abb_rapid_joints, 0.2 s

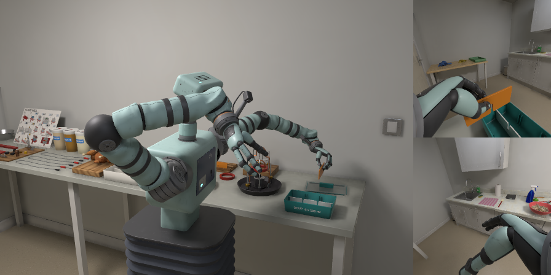R joints 37 133 7 127 -117 105 -65, 363 -363 1360, 74 10 -67, 3 -99 -12, 81, tips 13 -10 103, 18 89 104, 3 90 105. L joints 74 89 -108 53 -144 -88 -32, 458 516 1062, -9 -69 -72, -96 26 -13, 0, tips 15 -37 102, 19 -49 104, 4 -46 102. Torso joints 305. Base. Camera 540 -1184 1633, -34 91 -25, 94 35 -2
T_ROB_R: MoveAbsJ [36.6,132.9,7.0,126.9,-117.3,104.8,-65.1], vmax, fine, tool0;
T_ROB_R: g_MoveTo 80.6;
T_ROB_R: Set_thumb [12.6,-10.3,103.3];
T_ROB_R: Set_index [17.8,89.0,104.3];
T_ROB_R: Set_middle [3.4,89.6,105.3];
T_ROB_L: MoveAbsJ [74.2,89.2,-107.6,53.1,-144.2,-88.0,-31.6], vmax, fine, tool0;
T_ROB_L: g_MoveTo 0.0;
T_ROB_L: Set_thumb [14.9,-36.9,102.3];
T_ROB_L: Set_index [18.6,-49.1,103.7];
T_ROB_L: Set_middle [3.6,-46.2,101.6];
Set_torso [305.0];
Set_base [0.0,0.0,0.0];

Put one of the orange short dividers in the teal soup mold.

T_ROB_L: MoveAbsJ [72.8,89.6,-107.6,58.5,-145.1,-82.2,-36.6], vmax, fine, tool0;
T_ROB_L: Set_thumb [15.1,-52.0,94.7];
T_ROB_L: Set_index [17.7,-40.7,100.4];
T_ROB_L: Set_middle [4.4,-39.9,98.1];
